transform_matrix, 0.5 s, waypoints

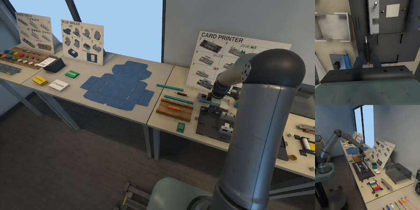R 571 42 38, 0 -1 -100, -100 0 0, 25. Base. Head 20 51. Camera 5 176 671, 60 21 -77, 34 -94 0
matrix: 0.001 -1.000 -0.002 0.571 -1.000 -0.001 -0.008 0.042 0.008 0.002 -1.000 0.038; gripper: 0.025
base: 0.000 0.000 0.000
head: 0.344 0.882

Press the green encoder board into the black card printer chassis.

matrix: 0.468 -0.884 0.005 0.522 -0.883 -0.468 -0.006 0.084 0.008 -0.002 -1.000 0.062; gripper: 0.040
